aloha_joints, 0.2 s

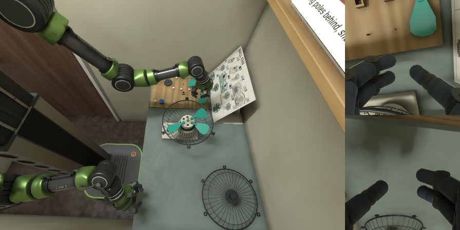R joints -10 -27 125 -40 -79 -83, 375 -240 107, 34 7 -94, -21 98 -1, 34, tips 0 -26 146, 12 25 146, -12 25 147. L joints 7 26 77 9 -70 153, 667 299 148, -7 13 -99, 95 -28 -11, 16, tips 0 17 145, 12 -16 147, -12 -16 147. Torso joints 717. Base. Camera 521 -272 877, -1 51 -86, 100 3 0
[0.127, 0.445, 1.353, 0.159, -1.218, 2.671, 0.13, 0.000, 0.017, 0.145, 0.012, -0.016, 0.147, -0.012, -0.016, 0.147, -0.174, -0.476, 2.182, -0.706, -1.385, -1.457, 0.27, 0.000, -0.026, 0.146, 0.012, 0.025, 0.146, -0.012, 0.025, 0.147, 0.717, 0.000, 0.000, 0.000]

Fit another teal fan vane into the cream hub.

[0.168, 0.517, 1.126, 0.135, -1.071, 2.833, 0.13, 0.000, 0.017, 0.145, 0.012, -0.016, 0.147, -0.012, -0.016, 0.147, -0.174, -0.476, 2.182, -0.706, -1.385, -1.457, 0.27, 0.000, -0.027, 0.145, 0.012, 0.025, 0.147, -0.012, 0.025, 0.147, 0.717, 0.000, 0.000, 0.000]
